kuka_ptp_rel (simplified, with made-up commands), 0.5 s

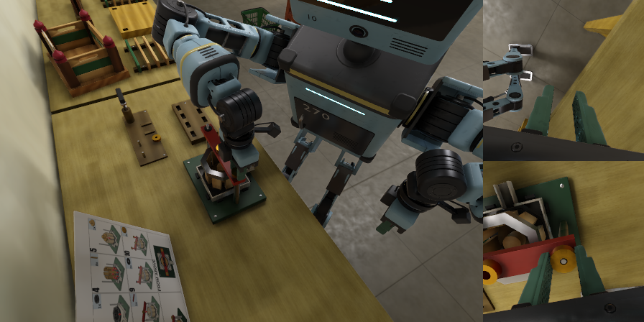R joints 146 30 -107 110 112 -80 99, 448 -109 1005, 0 0 -100, 43 90 0, 28. L joints 148 65 -107 139 -74 87 -24, 341 257 982, 0 0 -100, 99 -11 0, 24. Torso joints 389. Base. Camera 774 129 1566, -50 -35 -79, -60 80 3

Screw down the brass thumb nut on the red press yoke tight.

R: PTP_REL {A1 2.97, A2 -0.76, A3 -3.76, A4 0.24, A5 2.01, A6 3.04, A7 31.90}
R: GRIP(40.2)
L: PTP_REL {A1 0.02, A2 -0.01, A3 0.02, A4 0.05, A5 0.02, A6 0.00, A7 0.06}
